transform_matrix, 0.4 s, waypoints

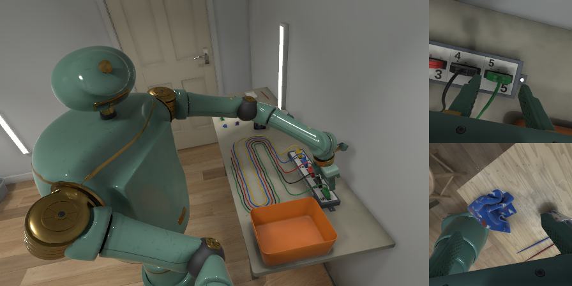R 388 -418 206, 0 0 -100, 0 -100 0, 110. L 627 305 106, 23 10 -97, 38 -93 -1, 54. Base. Camera 453 -424 839, -28 76 -59, 96 24 -14
right matrix: 1.000 0.000 -0.001 0.388 0.000 -1.000 0.000 -0.418 -0.001 0.000 -1.000 0.206; gripper: 0.110
left matrix: 0.899 0.376 0.225 0.627 0.363 -0.926 0.100 0.305 0.246 -0.008 -0.969 0.106; gripper: 0.054
base: 0.000 0.000 0.000

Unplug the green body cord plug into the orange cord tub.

right matrix: 1.000 0.000 0.000 0.388 0.000 -1.000 0.000 -0.418 0.000 0.000 -1.000 0.207
left matrix: 0.897 0.376 0.234 0.629 0.362 -0.927 0.103 0.307 0.255 -0.008 -0.967 0.043
